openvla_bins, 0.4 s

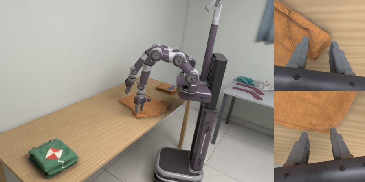R -87 6 1971, -28 85 46, -30 37 -88, 42. L 19 160 1741, -8 91 41, -76 21 -61, 42. Base. Camera 920, 7 -91 -41

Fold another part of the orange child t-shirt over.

104 144 129 128 169 153 115 118 131 134 129 115 122 114 128 128 128
